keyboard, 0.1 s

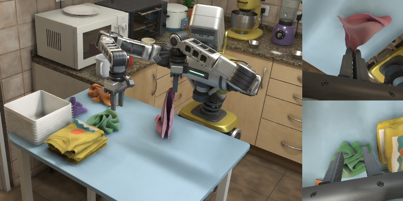R -95 755 1410, 0 100 1, -58 1 -81, 36. L 138 673 1429, 1 100 0, 9 0 100, 4. Base. Camera 906, 3 46 89, 100 -6 0

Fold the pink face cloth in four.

L> d3 r10 s13 e2 x4
